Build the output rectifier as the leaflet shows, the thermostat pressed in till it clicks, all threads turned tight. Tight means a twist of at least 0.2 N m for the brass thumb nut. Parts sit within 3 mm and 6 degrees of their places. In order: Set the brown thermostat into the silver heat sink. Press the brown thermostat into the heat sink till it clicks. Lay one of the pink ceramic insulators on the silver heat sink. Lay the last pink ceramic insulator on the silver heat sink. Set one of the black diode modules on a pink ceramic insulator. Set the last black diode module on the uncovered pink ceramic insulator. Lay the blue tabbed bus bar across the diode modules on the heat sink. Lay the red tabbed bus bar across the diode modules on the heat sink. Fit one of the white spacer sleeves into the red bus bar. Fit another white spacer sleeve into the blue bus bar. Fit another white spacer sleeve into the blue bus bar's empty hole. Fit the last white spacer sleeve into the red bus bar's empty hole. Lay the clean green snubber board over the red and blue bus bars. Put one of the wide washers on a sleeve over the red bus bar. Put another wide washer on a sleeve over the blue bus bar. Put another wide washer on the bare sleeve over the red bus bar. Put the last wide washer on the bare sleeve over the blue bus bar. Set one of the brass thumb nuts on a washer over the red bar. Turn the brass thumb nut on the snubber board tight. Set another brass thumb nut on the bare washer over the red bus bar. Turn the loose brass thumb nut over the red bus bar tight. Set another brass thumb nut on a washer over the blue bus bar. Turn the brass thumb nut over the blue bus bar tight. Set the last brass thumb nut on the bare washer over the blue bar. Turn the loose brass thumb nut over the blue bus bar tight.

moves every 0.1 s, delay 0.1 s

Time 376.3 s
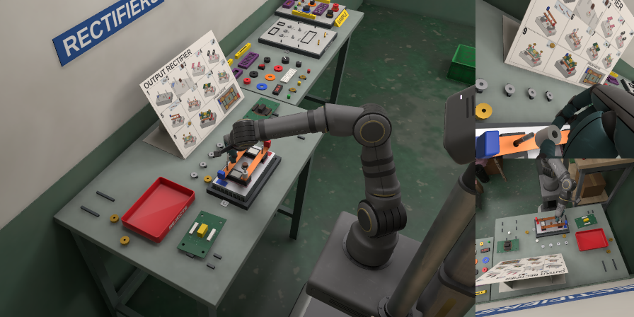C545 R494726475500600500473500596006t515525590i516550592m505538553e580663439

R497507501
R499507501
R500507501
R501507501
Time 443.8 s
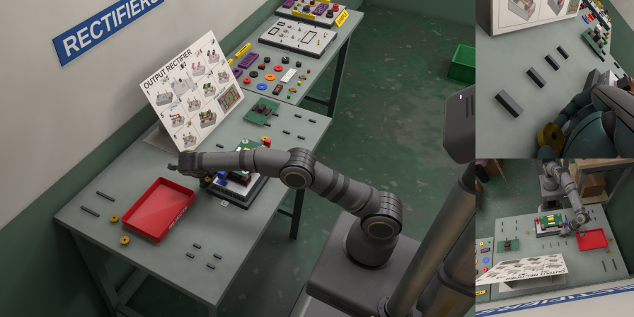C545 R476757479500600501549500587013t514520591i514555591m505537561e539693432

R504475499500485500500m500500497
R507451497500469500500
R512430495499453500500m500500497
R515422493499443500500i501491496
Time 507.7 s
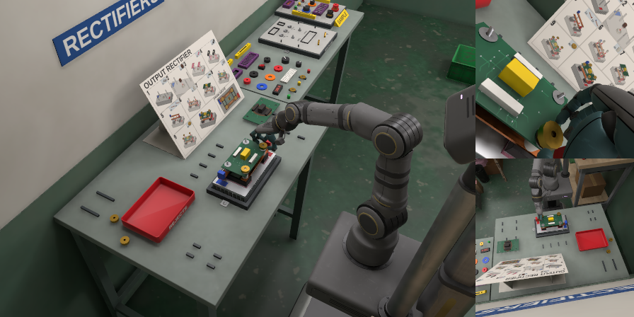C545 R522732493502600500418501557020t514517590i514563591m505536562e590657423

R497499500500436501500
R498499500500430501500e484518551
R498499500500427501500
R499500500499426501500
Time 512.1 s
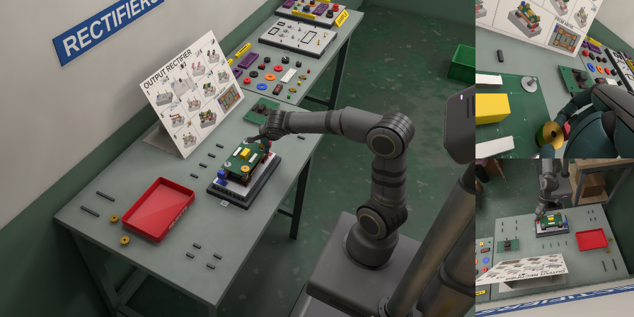C545 R522732493499600498488502599012t513522591i515555592m505538553e587657424

R499500499501567499500
R499500499501561499500
R499500499501555499500
R499499500500548499500
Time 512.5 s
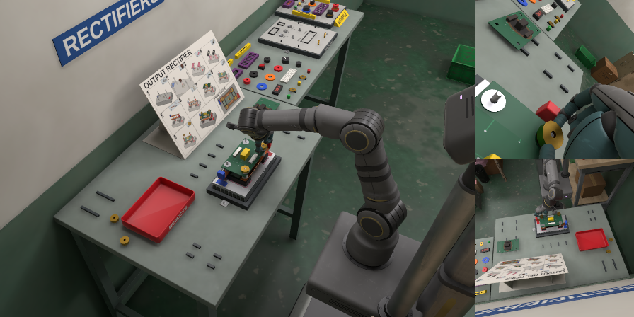C545 R522732492498600500568502573012t513522591i515555592m505538553e574663434

R499499500499544499500
R499499500499540500500
R500499500499539501500
R500500500499538503500
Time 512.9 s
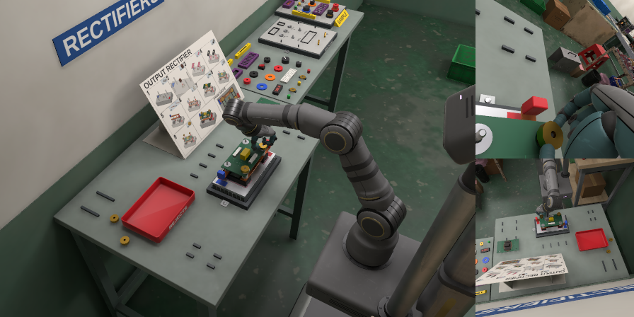C545 R521732492498600500594502535012t513522591i515555592m505538553e564670441

R500500500500538505500
R500500500500538506500
R500499500501538506500
R499499500501538505500
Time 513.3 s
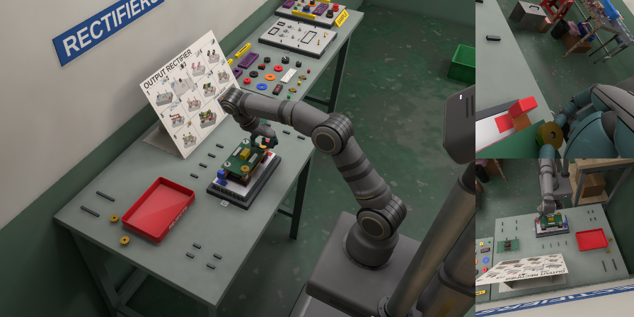C545 R521732492493600501599507490012t513522591i515555592m505538553e561675445

R499499500501535504500t506519489i503482490
R499500500501524502500
R500500500500513501500
R500500500500504501500
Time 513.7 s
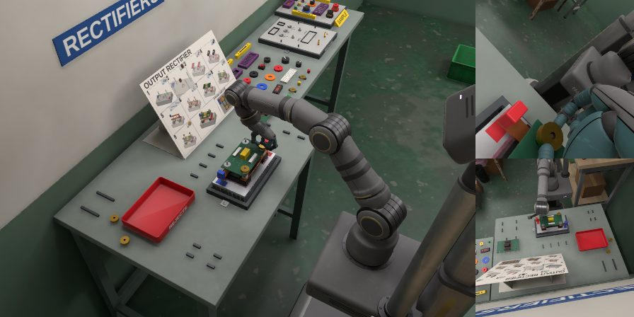C545 R521732492491599506586511451012t514522592i515555591m505538553e560678449

hold
hold
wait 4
R499501501500499501500t503515493i502486494
R499501501500496500500t501505498i500496498
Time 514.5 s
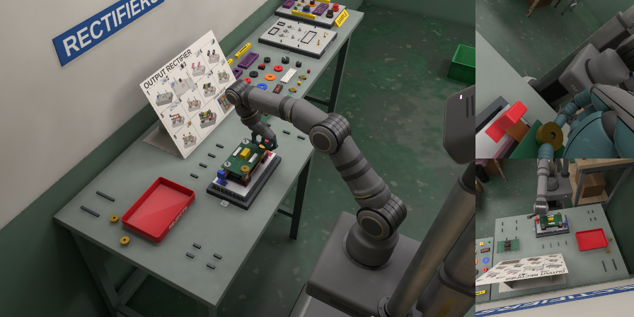C545 R521732492490599506586511450012t514522592i515555591m505538553e560678449

R499500501500484499500t500499500i500501500
R499500502499471497500t500498500i500501500
R500499502499455495500t500498500i500502500
R501498501499445493500t499497500i500502500e507484484
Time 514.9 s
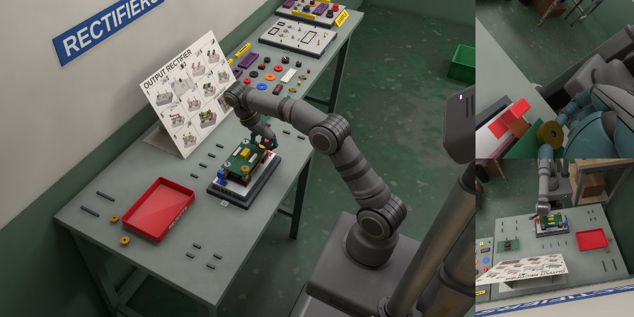C545 R521732492491599504593510464014t514521592i514557591m505538553e560678448

R501498501501439493500t499494501i500505500m500500502
R501498501501436494500t500496499i500505500m500500505
R501499501502435496500t500498499m500498506
R500499501501435498500i499501500m500499506
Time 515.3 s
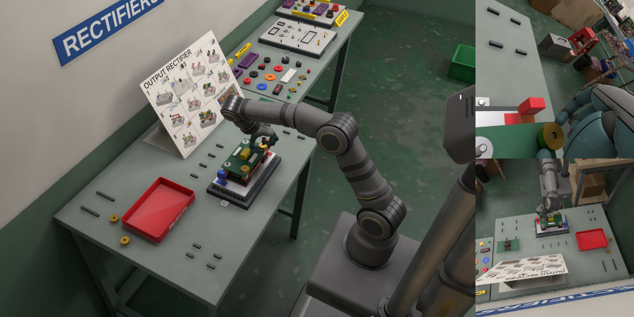C545 R521732493497600500595503531021t513516592i514561592m505537555e564671441

R500500501500436500500t500501499m500500505
R500500501500436500500
R501501501500436500500
R500502501500439500500m500500501
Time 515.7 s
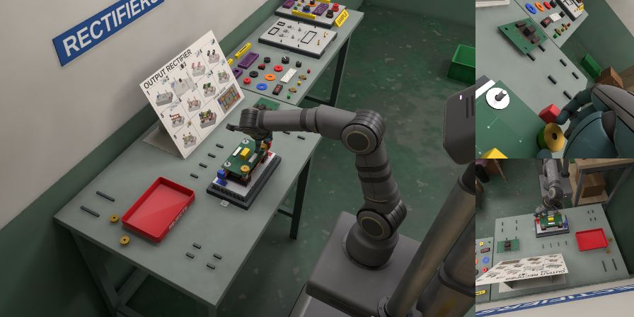C545 R521732493499600499547501588021t514516591i514562592m505537561e576661431

R500501501501456500500
hold
hold
hold
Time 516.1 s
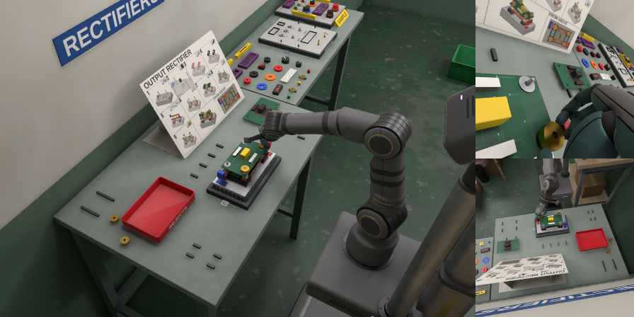C545 R521732493500600500492500600020t514517590i514562592m505537562e586658424

hold
Rt500503500i500497500
Rt501505500i501495500
Ri501495500
Ri501495500
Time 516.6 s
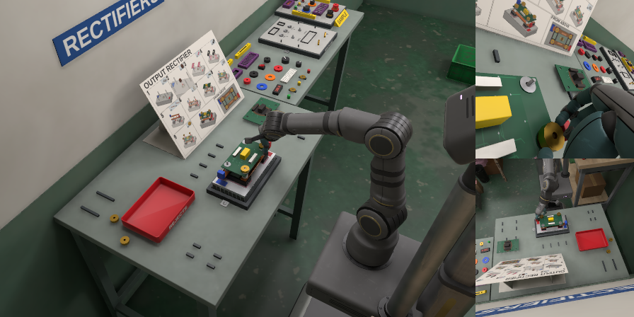C545 R521732493500600500491500600019t514518590i514561592m505537562e586658424

R500500501499501500500t500499500i501495500
Rt499497500i500495500
R500501501499502500500t500502499i500497498
R500501500500504500500t501510497i502490495m500500498
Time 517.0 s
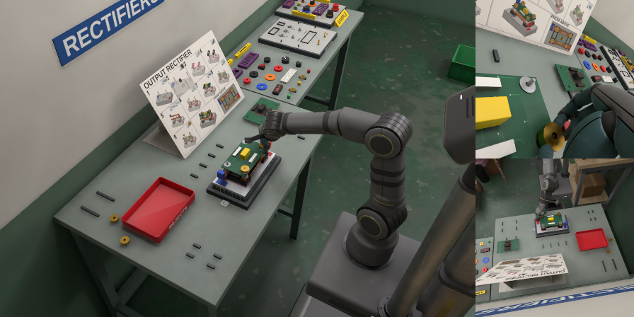C545 R521732493500600499492501600014t514519591i515555592m505537562e586658424

R500500499500511500500t502518493i503485490m500500497
R500500499500520500500t502518493i504483490
R500500499500529500500t502519492i503481489m500500497
R501500500500534500500m500500497
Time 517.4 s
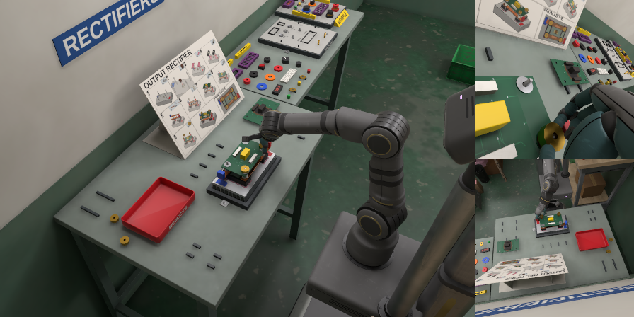C545 R521733493500600499503501600012t513521590i514555591m505537560e584658426

R501500500500537500500t505519491i504480488
R501501500500537500500m500500497
R501501500500530500500
R501501499500522500500
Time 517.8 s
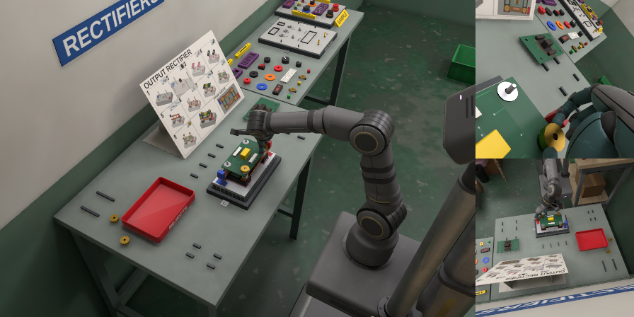C545 R521732493499600499542501591012t509522591i517555592m505537556e577661430

R501501499500516500500t509519490i502480488m500500498
R501501499500514500500
R501501499500514500500
R501501499500514499500m500501499e492506510
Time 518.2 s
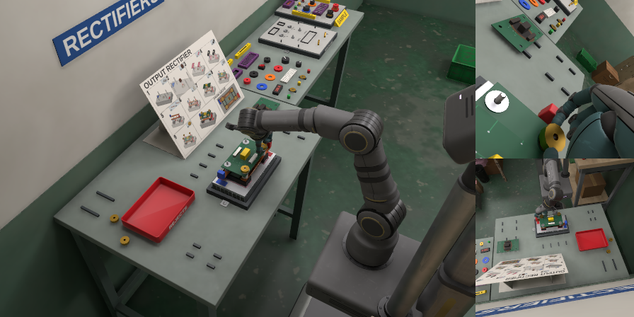C545 R521732493499600500561501579012t509522591i516555592m505537554e573663433

R501501499500513499500
R501501499499513500500
R501501499499513500500
R501501499499514500500t510519490
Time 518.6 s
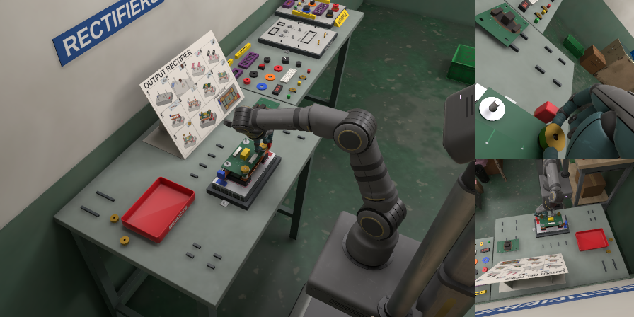C545 R521732493499600500572500569012t509522591i516556592m505538553e571665436

R501501499500514500500
R500501499500514500500
R500499500500499500500
hold
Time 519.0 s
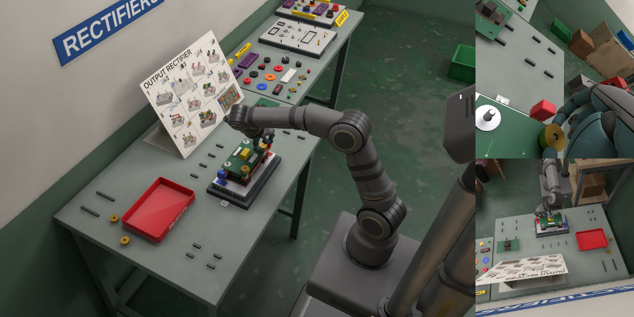C545 R521732493499600500582500558012t509522591i516556592m505538553e568667438

Rt511520489i503480488
hold
hold
Rt509516492i503484491
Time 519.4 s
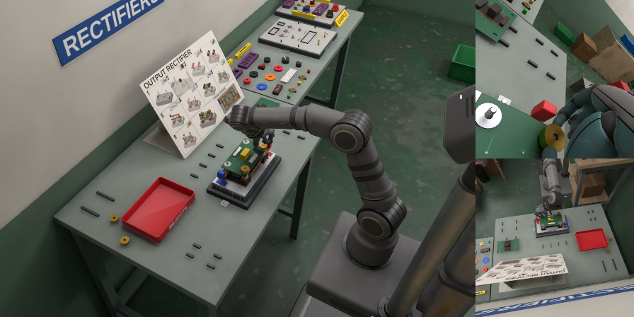C545 R521732493499600500578501562012t510522591i515556592m505538553e569666437

Rt504507498i501493498
Rt499500500i499500500
Rt497499500i496502500
Rt498497500i498502500
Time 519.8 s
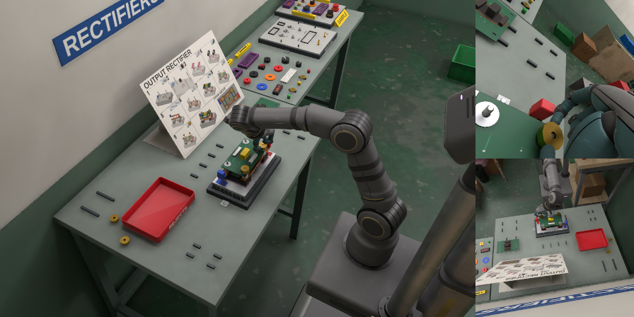C545 R521732493499600500579500562012t511522591i517556593m505538553e569666437

Rt499497500i499503500
Rt500494499i499506499m500500501
Rt502494500i499508499m500499504
Rt503496500i499505499m500498506
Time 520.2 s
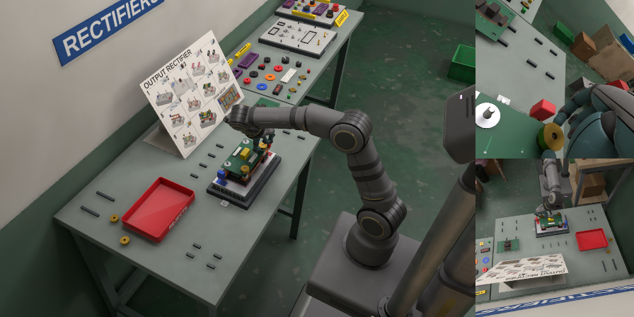C545 R521732493499600500579501561018t509518591i515559593m505538553e569666437

Rt503498500m500499506
R500498500500499500500m500500505
R503487499500495500500m500501504
R506474497500488500500t501500500
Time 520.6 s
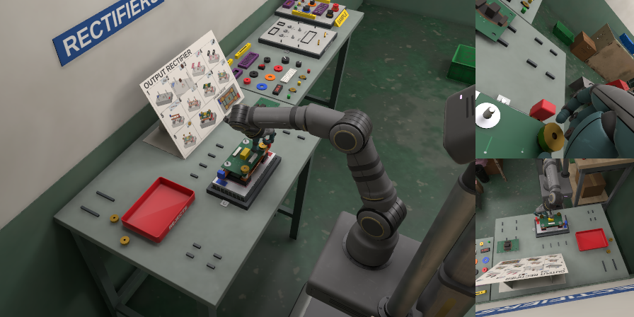C545 R521732493499600500579501562024t512514591i514564592m505536560e569666437

R510469487500472500500
R511472476500456500500
R505481466500443500500
R496488461500438500500
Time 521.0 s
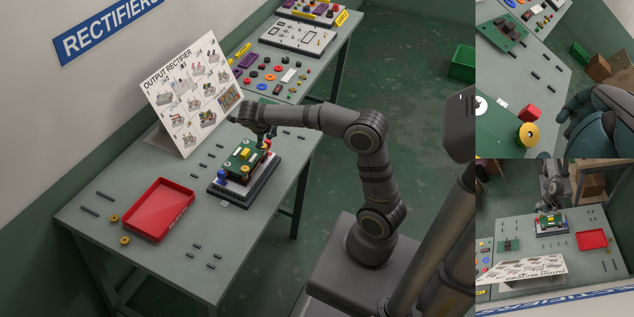C545 R524723489499600500559501581024t513514591i514564592m505537562e578660429

R484495459500437500500
R476498458500437500500
R470501458500437500500
R466503458500437500500
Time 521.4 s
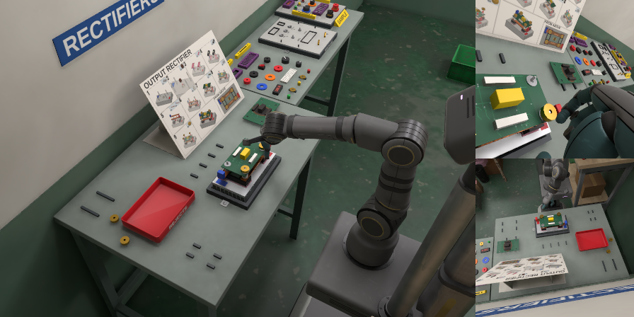C545 R520721475500600499489501599024t513514591i514564592m505537562e594656415

R461506458500437500500
R456507456500437500500
R449509454499438500500
R444511453499439501500
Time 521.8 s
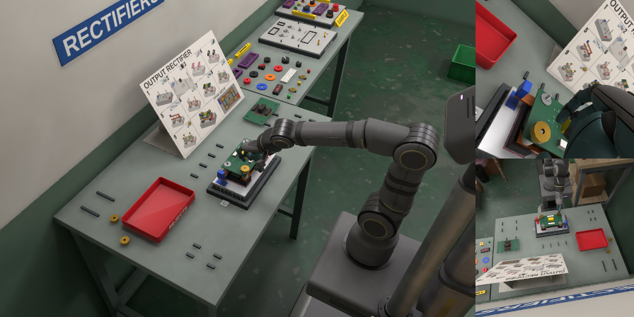C545 R507722460501600500424501565024t513514591i514564592m505537562e598656413

R439515452499443501500
R436516452499447501500
R433518453499454501500
R432520455499461501500
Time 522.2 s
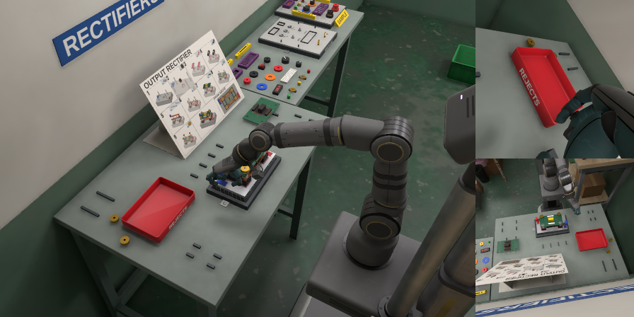C545 R488726444501600501400501502024t513514591i514564592m505537562e584657420

R431522458499468501500
R430524462499475501500
R429527468499482500500
R429529474499487500500
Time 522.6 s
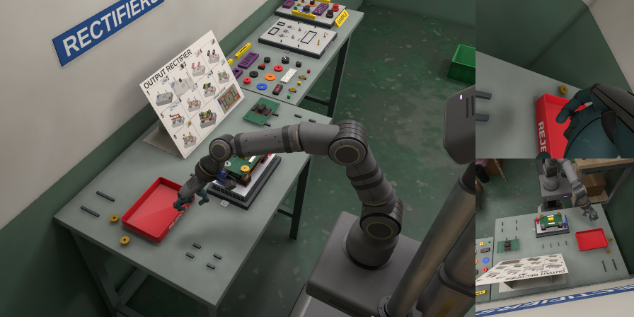C545 R467732431501600501406501465024t513514591i514564592m505537562e562667427

R436528485499492500500
R448526494
R468518500
R485511501
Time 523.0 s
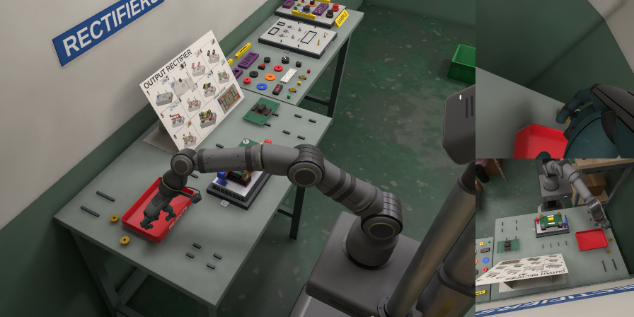C545 R444741423501600501413501451024t513514591i514564592m505537562e540689428

R496503501
hold
hold
hold
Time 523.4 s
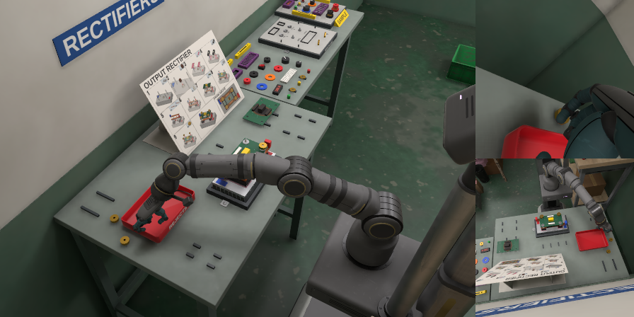C545 R438745423500600500413501451024t513514591i514564592m505537562e537696427

hold
hold
R501499501
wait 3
B503500500
B514500500
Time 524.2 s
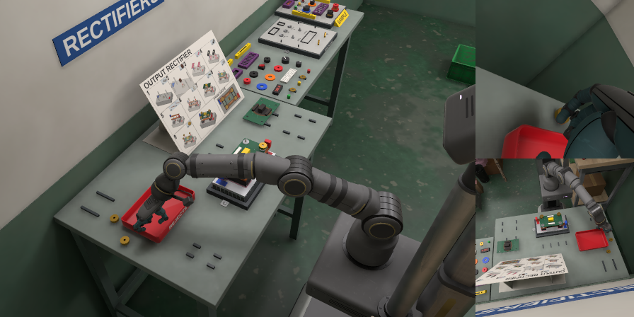C545 R438745424500600500413501451024t513514591i514564592m505537562e537696428

B529500500
B544501500
B554501500
B558501500
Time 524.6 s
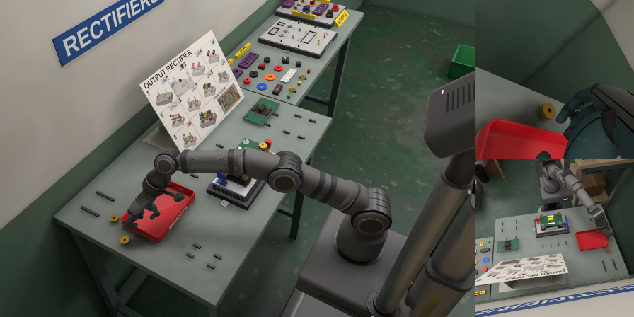C545 R430745429500600500413500451024t513514591i514564592m505537562e528696433

B555500499
B547500499
B534500500
B518500500
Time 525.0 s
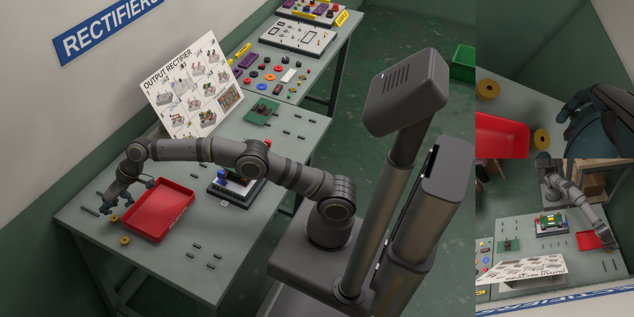C545 R409745440501600500413501451024t513514591i514564592m505537562e508696444

hold
hold
hold
hold
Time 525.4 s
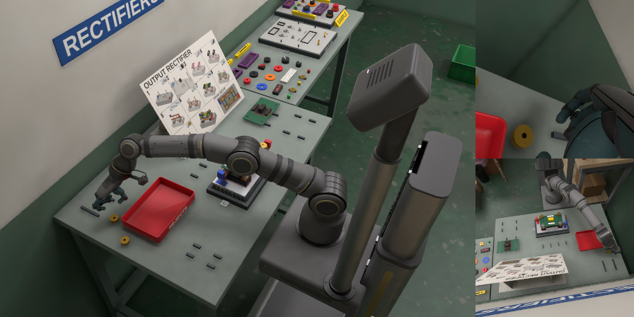C545 R406744442500600500413500451024t513514591i514564592m505537562e504695446

hold
hold
R500506494500499500500
R500514489
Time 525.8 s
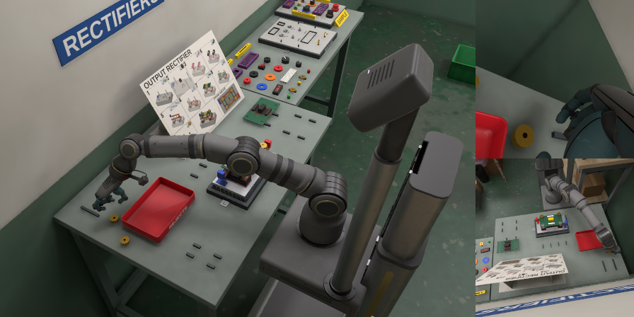C545 R406745442500600500413501451024t513514591i514564592m505537562e504696446

R500521489
R500523495500499501500
R500524499
R500523501
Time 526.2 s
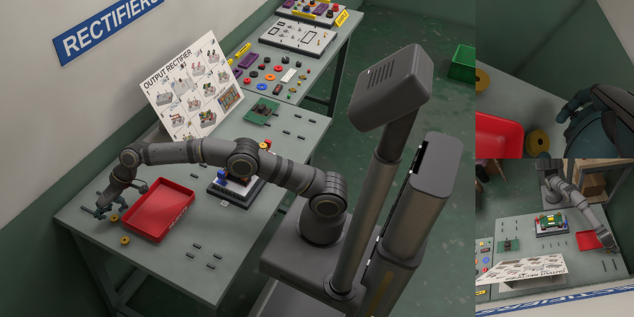C545 R405752439500600501413500450024t513514591i514564592m505537562e504696445

R501516501499500500500
hold
hold
hold
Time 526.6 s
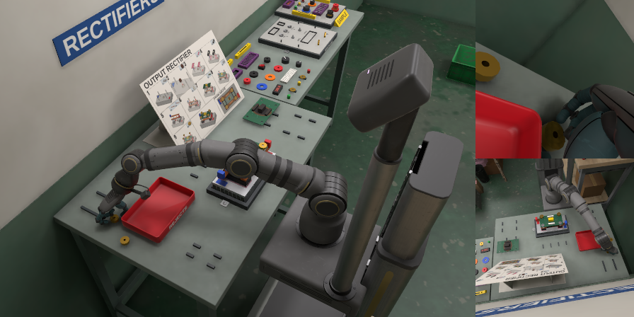C545 R406757439500600500414500450024t513514591i514564592m505537562e504697446

Rt501503500i500497500
Rt501505500i500495500
Ri500495500
Ri500495500
Ri501495500
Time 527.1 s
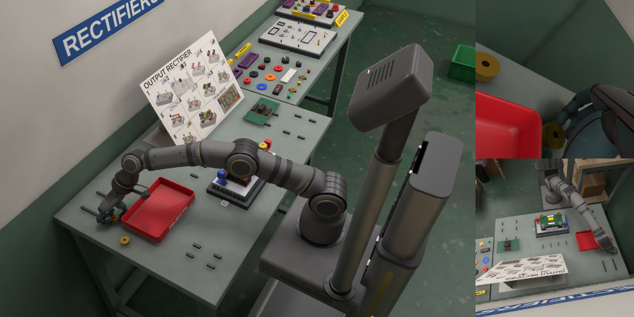C545 R406757439500600500414500450018t514518591i514560592m505537562e504697446

Rt500502500i501495500
Rt500503500i501495500
Rt500500499i500498499
Rt500503498i500496498m500500498
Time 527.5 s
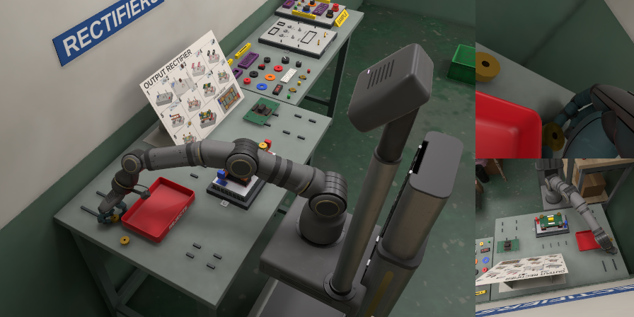C545 R406757439500600500414500450014t514519591i515556592m505537562e504697446

Rt501506497i501494496m500500497
R501496501t500507498i501494497
R504478503500499500500t500508498i501492497m500500497
R509459509500497500500t500507498m500500497
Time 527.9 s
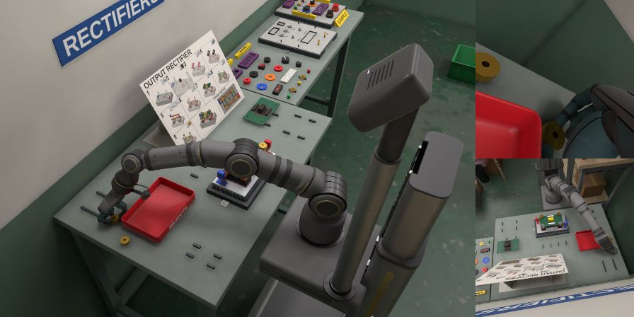C545 R406756439500600500414500450013t514521590i514555591m505537560e504697446

R523447521500493500500
R538446534500489500500m500500497
R551453545500486500500
R558462551500484500500
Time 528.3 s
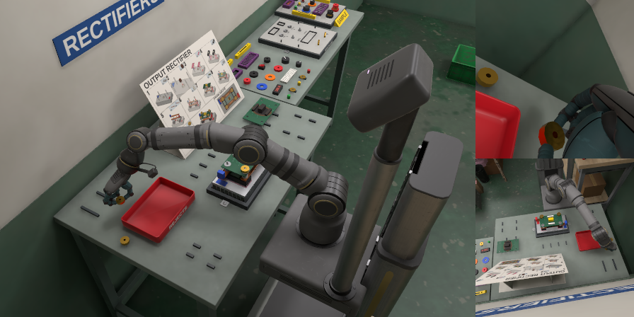C545 R414740447500600500418500443013t514521591i514556592m505537556e509688449

R561471554500483499500i502491496m500500498
R562477556500483499500
R563481556500483499500
R564484557500483499500m500501498
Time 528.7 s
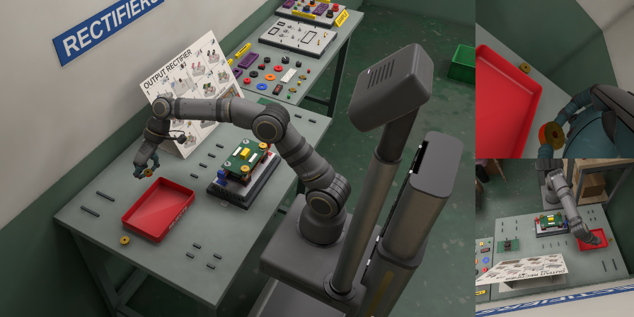C545 R434730465499600500431500428013t515521591i515556592m506537554e522676458

R565487557500483499500
R565489558500483499500
R565492558500483499500
R565494558500482499500
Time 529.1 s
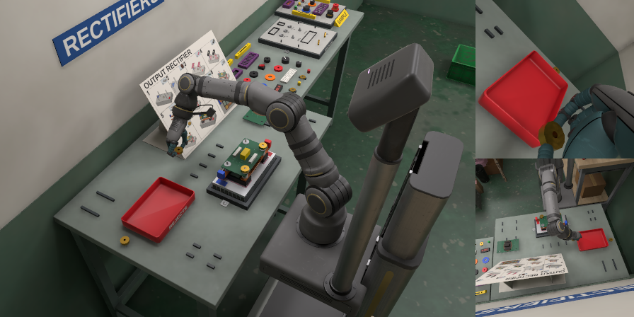C545 R456725484499600500446500416013t515521591i515556592m506538552e532672464

R565497558500482499500
R564499557500483499500
R558503552500484499500
R550507544500487499500
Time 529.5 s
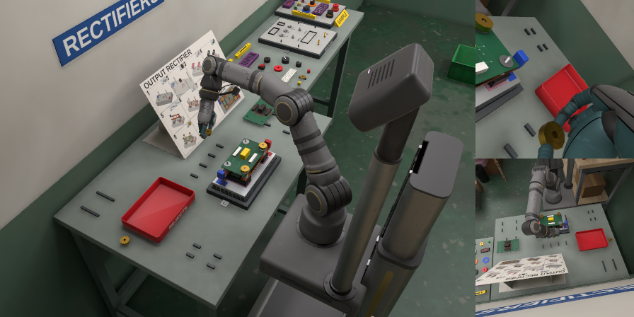C545 R478724503500600501464500407013t515521591i515556592m506538552e538674471

R532507529500491500500
R517504515
hold
R501500501500500499500
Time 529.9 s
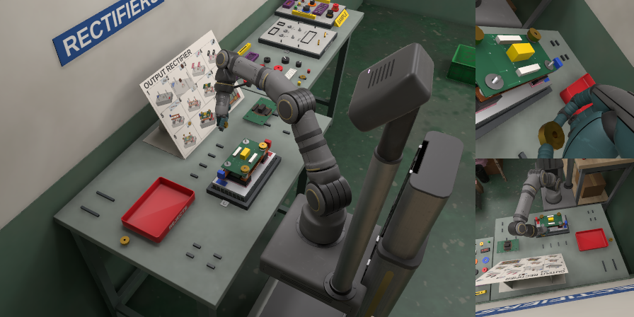C545 R489726512499600500474500404013t515521591i515556592m506538552e541677476

hold
hold
B499500500
B490500500
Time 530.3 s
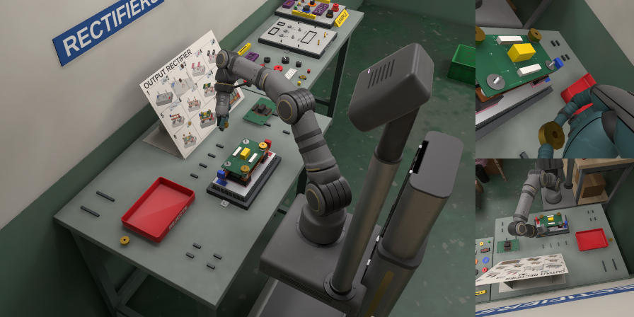C545 R489726512500600500474500404013t515521591i515556592m506538552e541677477

B475500500
B461501500
B456501500
B462501500
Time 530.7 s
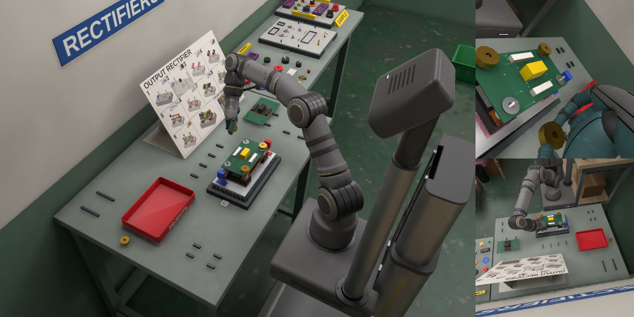C545 R499726506500600500474500404013t515521591i515556592m506538552e548677472

B478500500
hold
hold
hold
